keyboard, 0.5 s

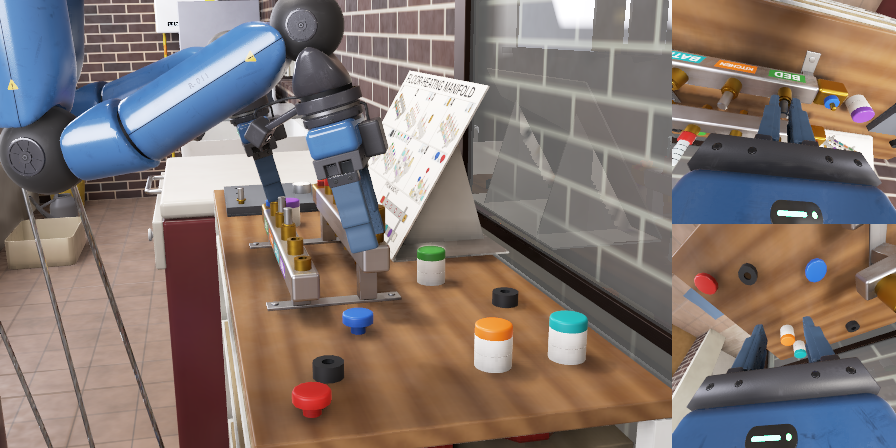R 27 217 807, 25 97 -4, 16 0 99, 52. L -106 260 1229, 26 97 5, -18 0 98, 16. Base. Camera 1261, -1 25 97, 100 2 0

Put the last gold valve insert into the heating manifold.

L> z11
